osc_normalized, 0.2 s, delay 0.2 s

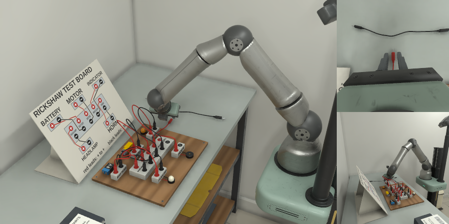R 573 -18 46, 12 -64 -76, -98 -18 0, 24. Camera -100 1265 1048, 39 -73 -56, -89 -46 -2

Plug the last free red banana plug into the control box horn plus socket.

[0.002, -0.007, -0.056, 0.002, 0.002, -0.016, 0.56]
